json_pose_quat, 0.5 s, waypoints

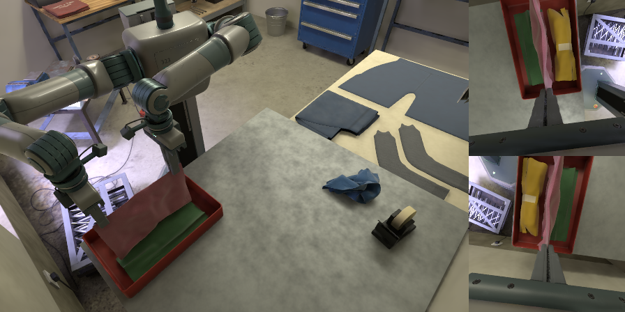R 583 -480 222, 0 0 -100, 98 20 0, 3. L 534 -247 222, 0 0 -100, -98 -20 0, 3. Base. Camera 1130 -391 887, -58 35 -73, 56 83 -5
{"right": {"position": [0.583, -0.480, 0.222], "rotation": [0.001, -0.631, -0.776, 0.001], "gripper": 0.003}, "left": {"position": [0.534, -0.247, 0.222], "rotation": [0.000, 0.775, -0.633, 0.002], "gripper": 0.003}, "base": [0.000, 0.000, 0.000]}

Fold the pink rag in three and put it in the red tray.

{"right": {"position": [0.614, -0.474, 0.196], "rotation": [-0.002, -0.630, -0.776, -0.001]}, "left": {"position": [0.565, -0.241, 0.196], "rotation": [-0.001, 0.775, -0.632, 0.003]}}
